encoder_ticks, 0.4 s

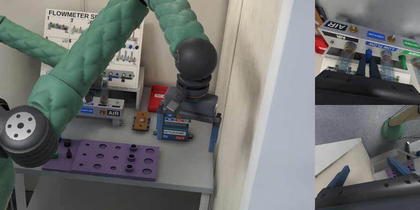R joints 121 14 53 130 49 91 26, 80 -649 564, 0 0 -100, 0 100 0, 110. L joints 94 13 -111 98 55 -77 -73, 819 -111 141, 57 12 -82, -20 98 0, 11. Torso joints 763. Base. Camera -871 -811 1272, 82 20 -54, 28 -96 7
3425,2206,2646,3525,2609,3078,2343,110,3120,2197,788,3164,2669,1174,1216,11,763,0,0,2048

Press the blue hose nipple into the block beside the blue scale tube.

3424,2206,2646,3525,2609,3079,2344,110,3111,2192,775,3156,2660,1186,1224,0,762,0,0,2048
